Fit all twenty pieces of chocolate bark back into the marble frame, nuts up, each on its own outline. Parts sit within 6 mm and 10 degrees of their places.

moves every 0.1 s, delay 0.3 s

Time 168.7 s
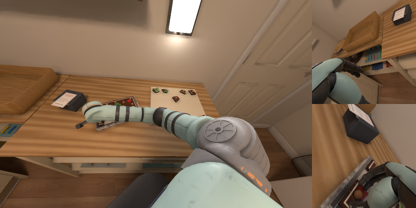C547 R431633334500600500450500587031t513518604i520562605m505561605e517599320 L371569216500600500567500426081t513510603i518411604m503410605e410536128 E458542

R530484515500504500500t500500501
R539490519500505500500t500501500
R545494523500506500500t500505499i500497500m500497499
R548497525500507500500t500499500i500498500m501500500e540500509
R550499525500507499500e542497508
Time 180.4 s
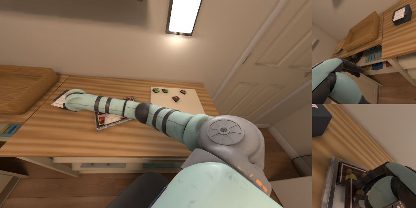C547 R428629348500600500518500598007t512530603i519550604m504551605e498589315 L371569216500600500567500426081t513510603i518411604m503410605e410537128 E458542

R502507500
R501505500
R499503500
R497501500
R497500500
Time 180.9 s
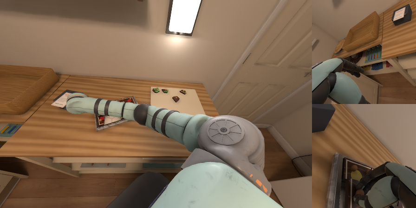C547 R428634347500600500519500598007t512530603i519550604m504551605e498589314 L371569216500600500567500426081t513510603i518411604m503410605e410537128 E458542

hold
hold
hold
Rt500504499i500499500m500498499
Rt500501500i500501500m500499500
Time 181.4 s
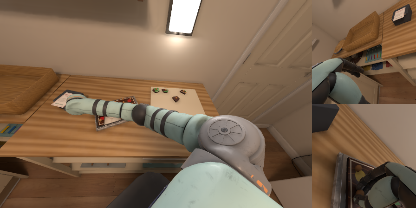C547 R426635348500600500519500598007t512530603i519549604m504551605e496588313 L371569216500600500567500426081t513510603i518411604m503410605e410537129 E458542

Rt500499500m500501500
Rt500498500i500502500m500502500
Rt500498500i500503500m500503500
Rt500497500i500503500m500503500
Rt500497500i500503500m500503500
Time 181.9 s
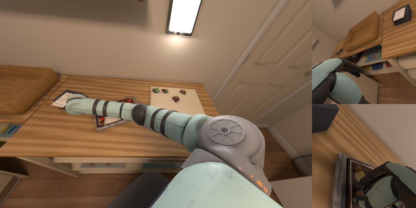C547 R426635348500600500519500598011t512528604i519551604m504552605e496588313 L371569216500600500567500426081t513510603i518411604m503410605e410537129 E458542

Rt501496500i500503500m500503500
Rt501496500i500503500
Ri500503501
R501496499t500497501m501501501
R501491499
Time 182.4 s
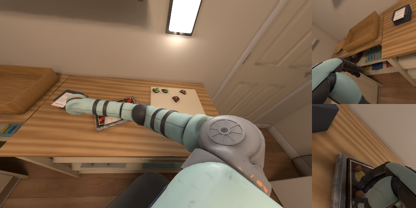C547 R426635348500600500519500598019t512524604i519555604m504556605e496588313 L371569216500600500567500426081t513510603i518411604m503410605e410537128 E458542

R502485500m501501500
R504479502
R510477506
R518479512500501500500
R525485518e519502516
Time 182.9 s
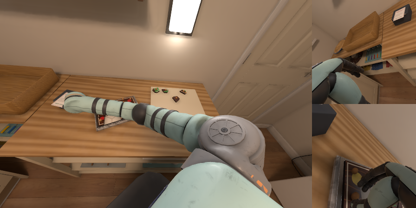C547 R426629348500600500519500598024t512521605i519557605m505558605e497588314 L371569216500600500567500426081t513510603i518411604m503410605e410537128 E458542

R532490524e526503519
R537494528e531505518
R540497530e533504517
R541499531500501500500e534502516
R542499531e534500515
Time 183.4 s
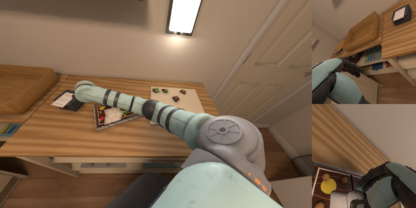C547 R440622359500600500519500598024t512521605i519557605m506558605e510590323 L371569216500600500567500425081t513510603i518411604m503410605e410537128 E458542

R542499530e534498514
R541499531e533496513
R541498531e532494511
R541498531500501500500e531493510
R541499530e530492508
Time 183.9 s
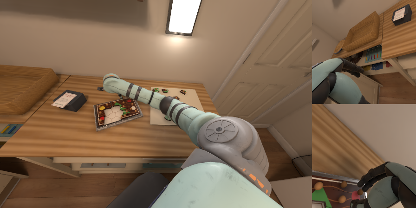C547 R462623376500600500520500598024t512521605i519557605m506558605e529590331 L371569215500600500567500426081t513510603i518411604m503410605e410537128 E458542

R541499531e529492507
R541498531e527490506
R541498530500501500500
R541498530
R541500530
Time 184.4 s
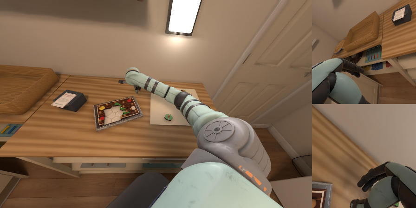C547 R485623393500600500521500598024t512521605i519557605m506558605e546586335 L371569215500600500567500426081t513510603i518411604m503410605e410537128 E458542

R539502530501501500500
R537505528
R532508523
R524510517
R516511511
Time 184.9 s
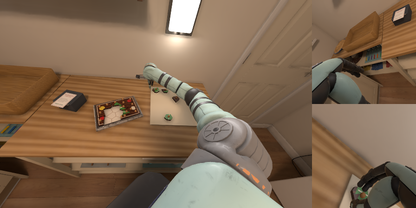C547 R506624410500600500522500597024t512521605i519557605m506558605e556581336 L371569215500600500567500426081t513510603i518411604m503410605e409537128 E458542

R509510506
R504506502
hold
R501499499
hold
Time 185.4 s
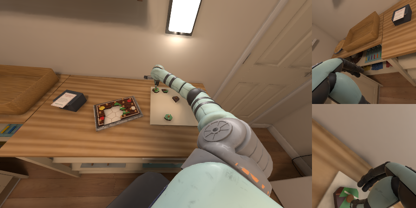C547 R514630416500600500522500597024t512521605i519557605m506558605e557582336 L371569215500600500567500426081t513510603i518411604m503410605e409537128 E458542

hold
hold
hold
R499498499
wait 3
R501505498
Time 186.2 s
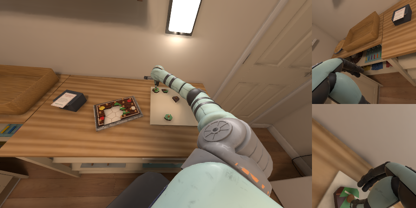C547 R514630416500600500522500597024t512521605i519557605m506558605e557582336 L371569215500600500567500426081t513510603i518411604m503410605e409537128 E458542

R501510497
R500511498
R500510499
R500507499
R501504499
hold
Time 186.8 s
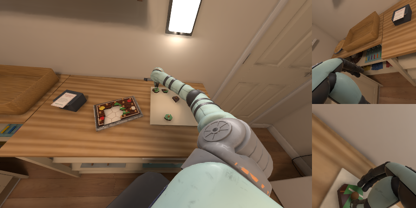C547 R514635416500600500522500597024t512521605i519557605m506558605e556584335 L371569215500600500567500426081t513510603i518411604m503410605e409537128 E458542

R501500499
hold
hold
Rt500506500i501495500m500495500
hold
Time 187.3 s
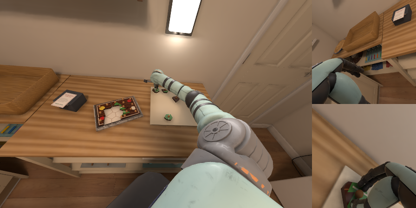C547 R514636416500600500522500597024t512521605i519557605m506558605e556584335 L371569216500600500567500426081t513510603i518411604m503410605e409537128 E458542

Rt500506500i500495500m500495500
Rt500507500i500494500m500495500
Ri500495500m499500500
Rt501505498i500498499m500498499
Rt501508497i499498498m500496498
Rt501510496i499497498m500495498
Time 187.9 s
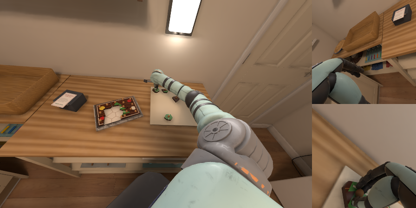C547 R513636416500600500522500597013t512527605i520550606m506553606e556584335 L371569216500600500567500426081t513510603i518411604m503410605e409537129 E458542

R501496499
R501491499i499496499m500495498
R500483499
R498476497e504490504
R493474493
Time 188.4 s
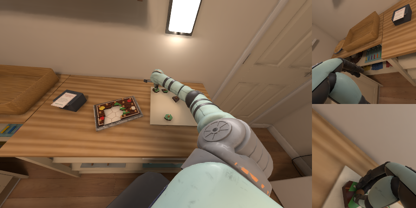C547 R514635415500600500522500597007t513531603i520550605m505552605e556584335 L371569215500600500567500426081t513510603i518411604m503410605e409536128 E458542

R486476487
R478482480500501500500
R471488475
R466494471499501500500
R463497469
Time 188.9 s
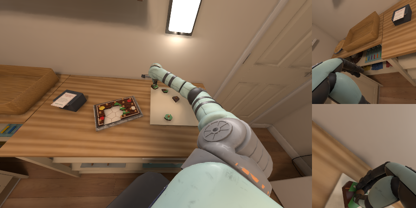C547 R507624410500600501523499597007t513531604i520549605m506552605e557581336 L371569215500600500567500426081t513510603i518411604m503410605e409537128 E458542

R462498468500501500500
R462498467500501500500
R462498468e473508497
R462499468499501500500e470506496
R462499468
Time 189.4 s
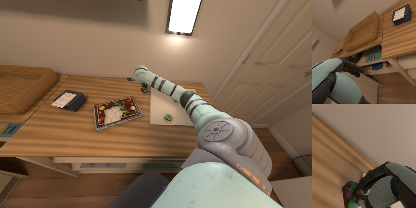C547 R487622393500600501525499597007t513531604i520549605m506552605e547587334 L371569215500600500567500426081t513510603i518411604m503410605e410537128 E458542

R462499468500501500500
R462499468
R463500467
R464501469500501500500
R466503471e468501488
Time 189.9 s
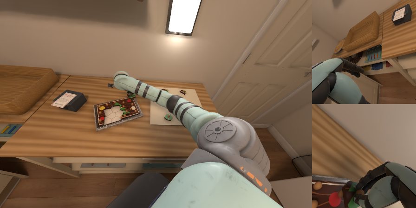C547 R465623376500600500526500597007t513531604i520549605m506552605e530591330 L371569215500600500567500426081t513510603i518411604m503410605e410537128 E458542

R472505475e474499490
R479506481
R487507487
R494506493
R498504497499501501500
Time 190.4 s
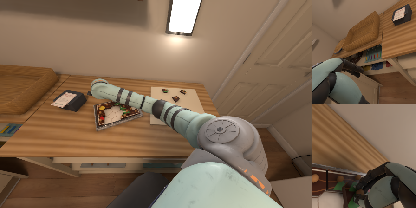C547 R448625362501600500527499596007t513531604i520549605m506552605e515593324 L371569215500600500567500426081t513510603i518411604m503410605e410537128 E458542

hold
hold
hold
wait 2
R502498500
hold
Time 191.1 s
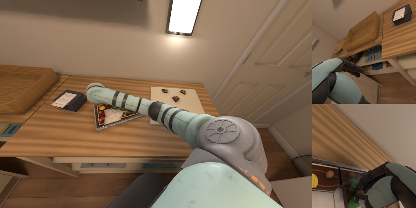C547 R446628360500600500528500596007t513531604i520549605m506552605e513593322 L371569215500600500567500426081t513510603i518411604m503410605e410537128 E458542

R502499500
hold
R502498500
R501498500501499500500
R500502499501498500500
R499506498500497500500
R500508499
R501509500
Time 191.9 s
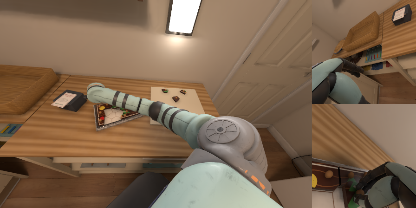C547 R446628360500600500527500596007t513531604i520549605m506552605e513593322 L371569215500600500567500426081t513510603i518411604m503410605e410537128 E458542

R502508499
R502507499
R501505500
R501503501
R502501503
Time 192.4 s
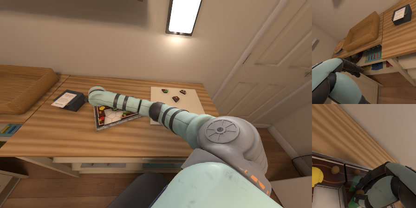C547 R446633359500600500525500597007t513531604i520549605m506552605e514594322 L371569215500600500567500426081t513510603i518411604m503410605e410537128 E458542

R503501504
R503500503
hold
hold
Rt499506499i500498500m499497499
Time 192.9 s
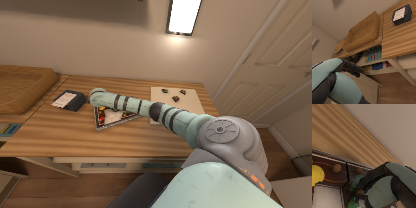C547 R446636361500600500525500597007t513531604i520549605m506552605e514594322 L371569215500600500567500426081t513510603i518411604m503410605e410537128 E458542

Rt500502500i500499500m500499500
Rt500499500i500501500m500501500
Rt500499500i500502500m501501500
R501499500t500498500i500502500m500502500
Rt500497500i500503500m500503500
Rt500494500i500505500m500505500
Rt500492500i500506500m500503500
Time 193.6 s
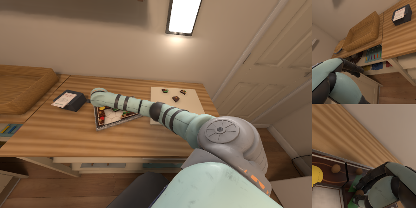C547 R446635361500600500525500597011t513529604i520550605m506553605e514594322 L371569216500600500567500426081t513510603i518411604m503410605e410537129 E458542

Rt500492500m500502500
Rt500492500
R502498499
R502494500i500501500
R502488500t500501500
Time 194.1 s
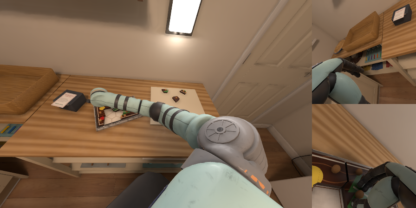C547 R446635361500600500525500597024t513521604i520556605m506557605e514594322 L371569215500600500567500426081t513510603i518411604m503410605e410537128 E458542

R503481501t500503500
R506477503e502494506
R513477508e509494508
R522480513500501500500e515497509
R532487517500502500500e524501510
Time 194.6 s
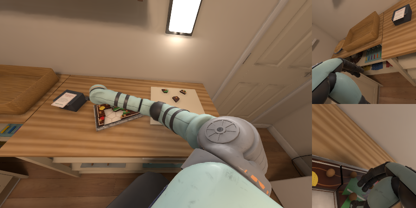C547 R447628361500600500525500597025t513520604i520557605m506557605e515593324 L371569215500600500567500426081t513510603i518411604m503410605e410537128 E458542

R540493519500502500500e531503510
R545496519500502500500e536503509
R548498518500503500500e539502507
R549499514e540502504
R550499509500502499500e542502502
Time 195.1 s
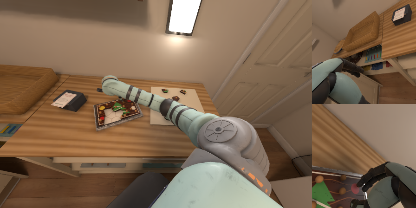C547 R465622371500600501527500596024t513521604i520557605m506557605e530594329 L371569215500600500567500425081t513510603i518411604m503410605e410537128 E458542

R552499504500503499500
R551499499499503500500
R550498493499503500500
R550499488
R549500483500502499500
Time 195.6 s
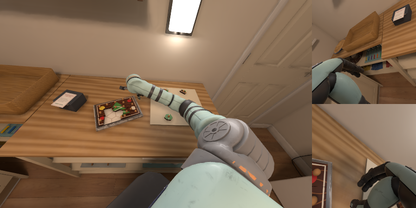C547 R492622375499600500532500595024t513521604i520557605m506557605e555595329 L371569215500600500567500426081t513510603i518411604m503410605e410537128 E458542

R546500478500503499500
R544500474499503499500e543491483
R542502471499503499500
R537505469499503500500
R532507470
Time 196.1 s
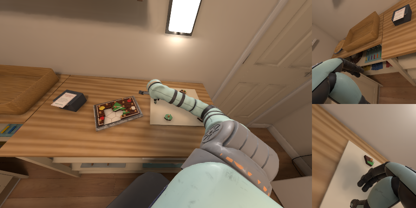C547 R518622365500600501536499593024t513521604i520557605m506557605e580593320 L371569216500600500567500426081t513510603i518411604m503410605e409536128 E458542

R525510476499502499500
R518513481
R511512488
R506509494500501500500
R503505497
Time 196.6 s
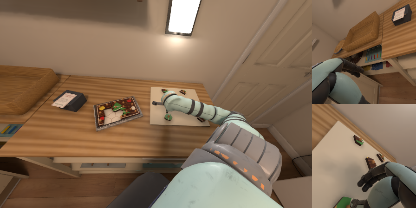C547 R533627351500600500539500592024t513521604i520557605m506557605e596590309 L371569216500600500567500426081t513510603i518411604m503410605e409536129 E458542

hold
R501499499
hold
hold
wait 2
R500499500
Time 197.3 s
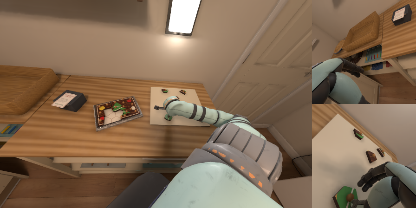C547 R534630349500600500539500592024t513521604i520557605m506557605e598590307 L371570216500600500567500426081t513510603i518411604m503410605e409536129 E458542

hold
R500499499
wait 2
R500504499
R500510499
R501511499
R501509499
R501507499
R501505500
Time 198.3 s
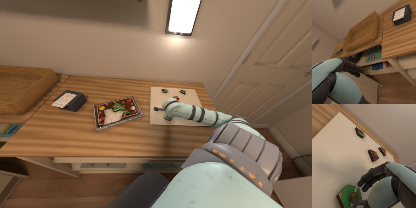C547 R534634349500600500539500592024t513521604i520557605m506557605e597592306 L371570216500600500567500426081t513510603i518411604m503410605e409536129 E458542

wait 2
Rt500502500m500499500
Rt501506499i500498499m499497499
Rt501510498i499496499m499495499
hold
Rt500506499i500497500m500497499
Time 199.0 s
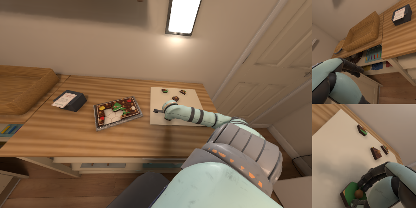C547 R534637349500600500539500592023t513521604i520557605m506557605e597593306 L371570216500600500567500426081t513510603i518411604m503410605e409536129 E458542

Rt500504499i500497500m500498499
Rt499493502i501500501m501498501
Ri500499501m500503502
Rt500497501i500502500m500502501
Rt500506499i500499499m500499499
